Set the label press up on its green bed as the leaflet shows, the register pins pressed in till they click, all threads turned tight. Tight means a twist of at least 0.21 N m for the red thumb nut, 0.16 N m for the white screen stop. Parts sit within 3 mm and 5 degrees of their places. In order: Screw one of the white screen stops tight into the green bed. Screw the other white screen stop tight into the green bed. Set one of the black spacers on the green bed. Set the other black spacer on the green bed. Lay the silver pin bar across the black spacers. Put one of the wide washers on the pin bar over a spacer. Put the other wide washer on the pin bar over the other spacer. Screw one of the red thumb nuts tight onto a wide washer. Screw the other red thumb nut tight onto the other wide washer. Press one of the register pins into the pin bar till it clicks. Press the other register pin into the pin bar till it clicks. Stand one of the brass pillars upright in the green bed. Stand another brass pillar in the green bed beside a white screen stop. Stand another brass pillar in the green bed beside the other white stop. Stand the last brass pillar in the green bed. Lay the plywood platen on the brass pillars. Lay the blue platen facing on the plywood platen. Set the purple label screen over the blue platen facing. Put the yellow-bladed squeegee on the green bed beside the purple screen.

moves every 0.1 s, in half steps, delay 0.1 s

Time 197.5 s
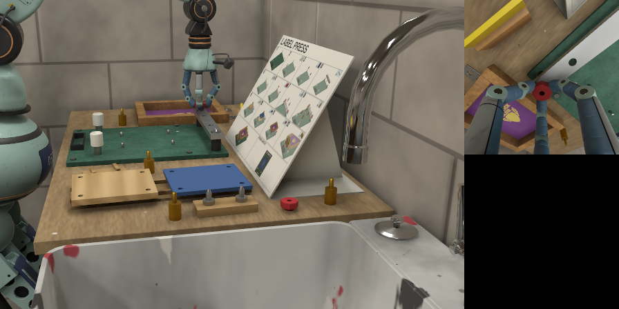C518 R478581612500600500412500452025t500480646i518511646m482511647e416461592

R499500498500502500500t500503499i497498499m503498499
Rt500499500i501500500m499500500
Rt500497500i503501500m498501500
R500500500500490500500t500495500i504503500m496502500
R500500500500448500500t500493499i506504500m494503499
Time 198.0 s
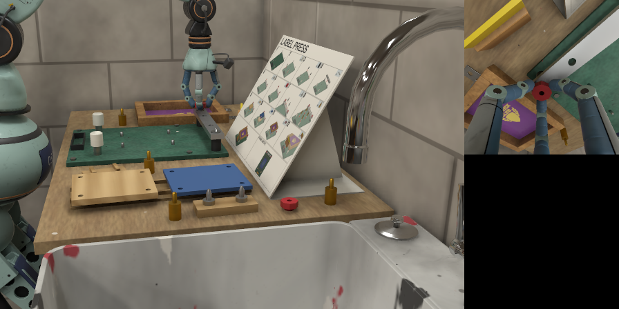C518 R478581612500600500412500453029t500478647i520511646m480511647e416461592

R500500500500406500500i504502500m495503499
R500500500500386500500t500497500i502501500m498502500
R500500500500380500500
R500500500500380500500m501500500
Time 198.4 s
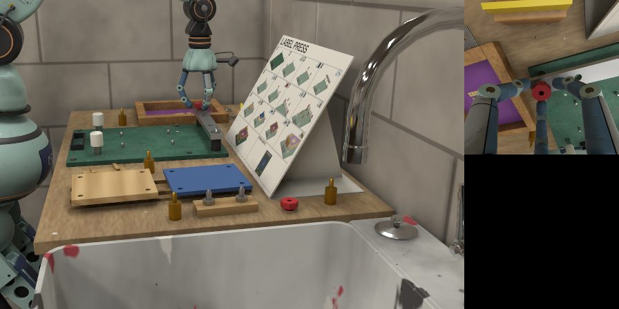C518 R478581612500600500453500412041t500471646i524514646m475514646e416461592

R500500500500382500500t500501500
R500500500500382500500
R500500500500380500500
R500500500500380500500
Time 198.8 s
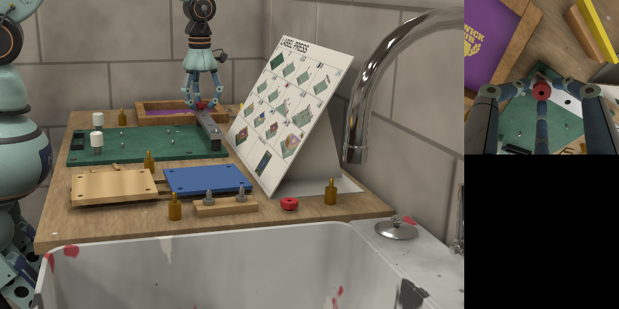C518 R478581612500600500540500408040t500472646i524514646m476514647e416461592

R500500500500382500500
R500500500501382502500
R500500500501384502500
R500500500500384500500
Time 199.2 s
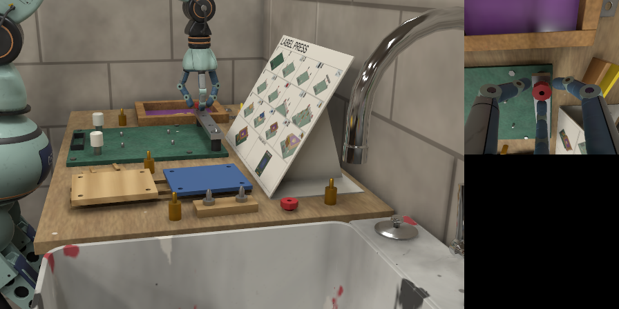C518 R478581612500600500599500486040t500472646i524514646m476514646e416461592

R500500500500382500500
R500500500500382500500
R502500499500380500500
R500500500500380500500
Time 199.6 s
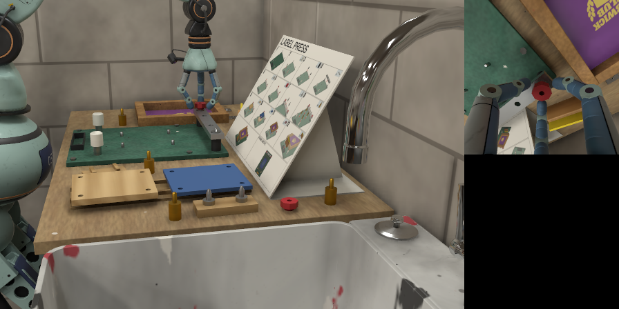C518 R478581612500600500580500560040t500472646i524514646m476514646e416461592

R500500500500380500500
R500500500500382500500
R500500500500382500500
R500500500500380500500
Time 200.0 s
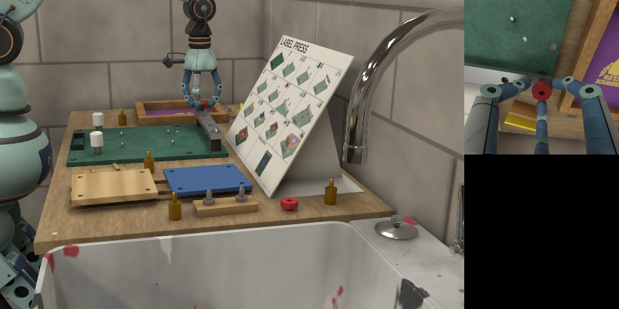C518 R478581612500600501492499600040t500472646i524514646m476514646e416461592

R500500500500382500500
R500500500500382500500
R500500500499382498500
R500500500499380498500
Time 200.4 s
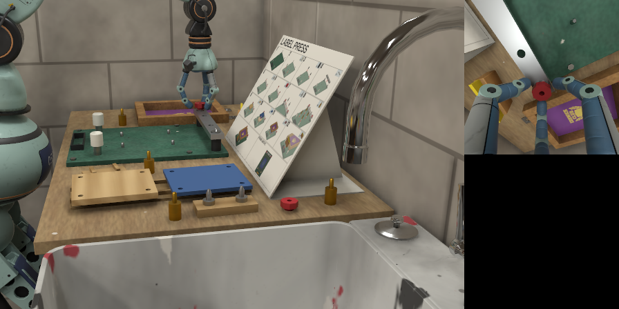C518 R478581612499600501424499565040t500472646i524514646m476514646e416461592

R500500500500390500500
R500500500500432500500
R500500500500476500500
hold
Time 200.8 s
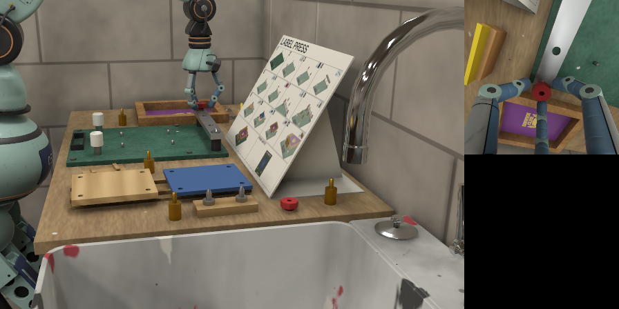C518 R478581612500600500400500496040t500472646i524514646m476514646e416461592

R500500500500500500500
Rt500505500i496498500m504497500
hold
hold
Rt500505500i496498500m504498500
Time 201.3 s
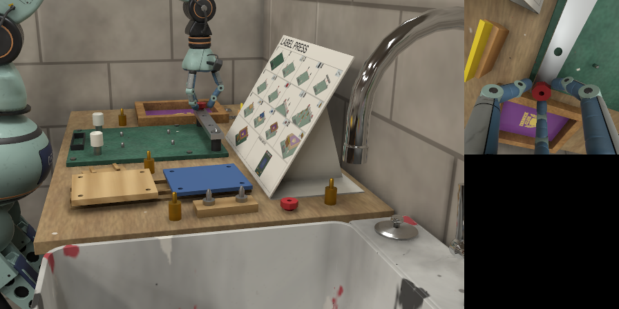C518 R478581612500600500400500494032t500476646i521512646m479512647e416461592

Rt500505500i496498500m504498500
Ri496498500m504498500
Rt500502499i497498499m503498499
Rt500507497i491495496m509494496
Rt500512494i485491492m515491492
Rt500513494i484491491m516490491
R500500500500508500500m516491491
